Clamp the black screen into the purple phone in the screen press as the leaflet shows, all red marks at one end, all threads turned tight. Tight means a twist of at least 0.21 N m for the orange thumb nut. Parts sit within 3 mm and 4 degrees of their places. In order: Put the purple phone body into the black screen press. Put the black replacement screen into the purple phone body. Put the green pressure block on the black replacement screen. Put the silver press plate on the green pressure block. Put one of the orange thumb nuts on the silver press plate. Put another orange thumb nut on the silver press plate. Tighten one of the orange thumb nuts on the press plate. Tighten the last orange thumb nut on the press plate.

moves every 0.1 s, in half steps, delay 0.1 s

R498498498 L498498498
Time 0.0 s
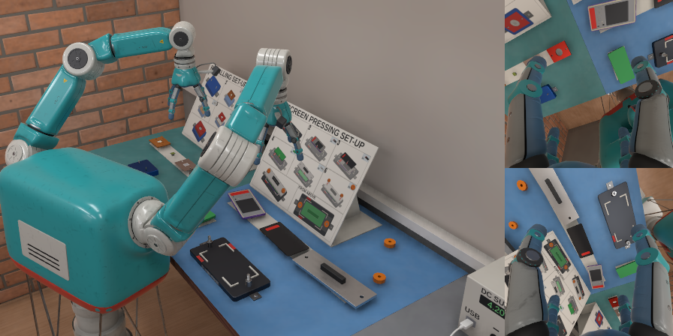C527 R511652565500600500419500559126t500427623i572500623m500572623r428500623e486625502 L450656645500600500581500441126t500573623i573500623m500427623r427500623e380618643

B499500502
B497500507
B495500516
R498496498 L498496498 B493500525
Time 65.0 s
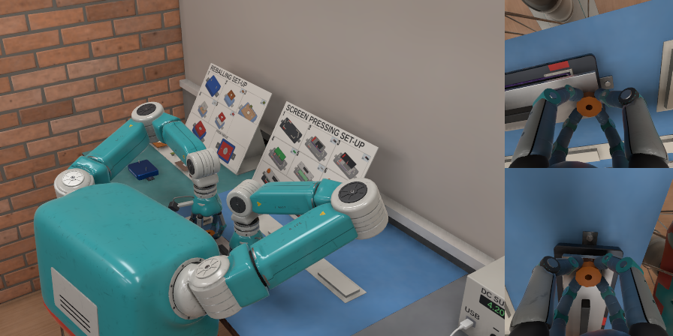C527 R494720533500600500403500523026t500481623i518500622m500520623r480500623e550649491 L466720575500600500413500549026t500519622i519500622m500480622r480500623e424662634

Lt500488494i486502493m499516492r516502492
Rt500516492i481500490m499479489r521500489 Lt500491496i489502495m499513494r513502494
R498496500500496500500t500508497i490500496m500489496r511500496 L498494500500498500500t500495498i495501498m500506497r507501497
R498496500500490500500t500499500i500500501m500500501r500500501 L498494500500492500500t500501500i501500500m500499500r500500501
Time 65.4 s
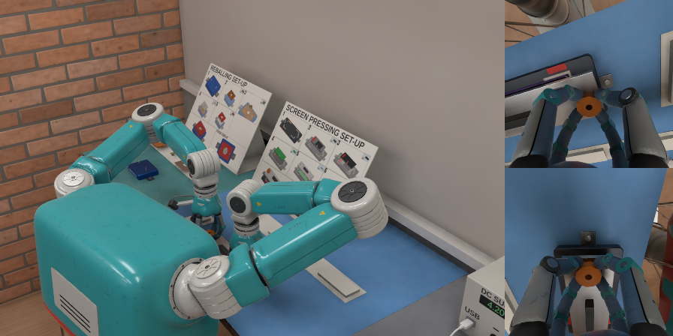C527 R494720533500600500403500523026t500480623i518500623m500520623r480500623e550649491 L466720575500600500413500550027t500520623i519500622m500480622r479500623e424662634

R498498500500460500500t500498500i501500500m500501500r498500500e502502500 L498496500500460500500t500502500i501500500m500499500r499500500
R498498498500418502500t500498499i502500499m500503499r497500499 L498496498500420500500t500503500i502500500m500498500r497500500
R498498498500390502500t500497499i503500499m500504499r496500499 L498496498500394500500t500503500i503500500m500497500r496500499e494474496
R500498500502382500500t500494500i506500500m500505500r494500500 L500498500500386502500t500504500i503500500m500496500
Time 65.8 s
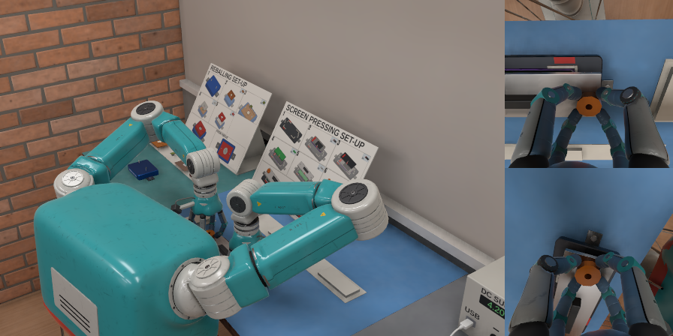C527 R494720533499600500404499471032t500477623i521500623m500523623r477500623e551652491 L466719575500600500400500501032t500523623i522500622m500477623r476500623e423659633

R498498500502382500500t500495500i506500500r496500500 L500498500500386502500m500497500
R498498498500380500500m500503500e506518504 L498498498500386500500t500502500i503500500r498500500e498476492
R500498498502380500500i502500500 L498498498500384500500t500502500m500498500
R500496498502380500500m500501500 L498496498500384500500i502500500
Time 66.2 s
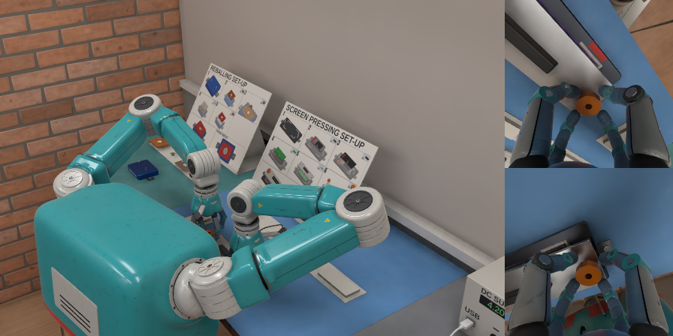C527 R494720533500600500461500408041t500472623i527500623m500527623r473500623e552656492 L466719575500600500433500426039t500526623i525500622m500474623r474500623e423654632

R498498498500380500500t500501500 L500498500500386500500e497474490
R498498500500380500500 L500496500500386500500r499500500
R498496500502380500500e504518504 L498496498500384500500i501500500
R500496500502380500500 L498498498500384500500
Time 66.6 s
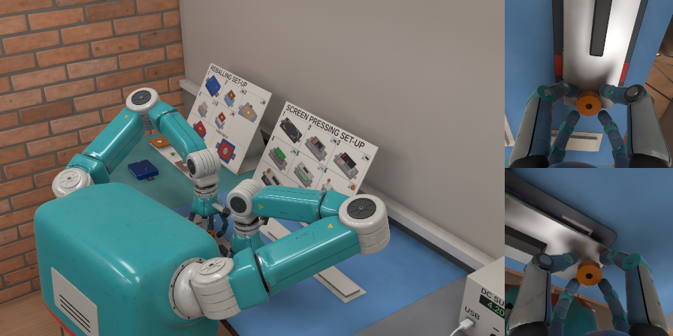C527 R494720533500600500547500412040t500473623i527500623m500527623r473500623e553661493 L466719575500600500511500401041t500527623i526500622m500473623r473500623e422649630

R500498498502380500500 L498498498500384500500e495472488
R498498498500380500500 L498498500500384500500
R498498498500380500500e504518504 L498496500500384500500
R498498500500382500500 L498496498500386500500
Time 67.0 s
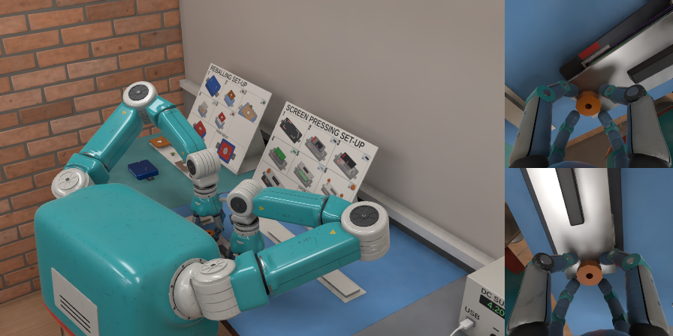C527 R494720533500600500598500481040t500473623i527500623m500527623r473500623e554665494 L466719575500600500582500443041t500527623i527500623m500473623r473500623e421643627

R500498500502382500500 L498498498500386500500e497468480
R500496500502380500500 L500498498500386500500
R498496498500380500500 L500496498500386502500
R498498500500380500500e502520506 L498498500500386500500e497468476
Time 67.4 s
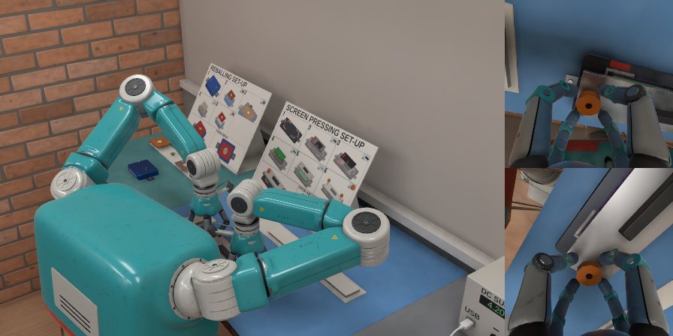C527 R494720533500600500578500563040t500473623i527500623m500527623r473500623e555670495 L466719575500600500597500524041t500527623i527500623m500473623r473500623e420637623

R500498500500380500500 L498498500500384500500
R498498498502380500500 L498496498500386500500
R498498498502380500500 L500498498500386500500
R500498498500382500500e500518504 L500498498500386500500e498464464
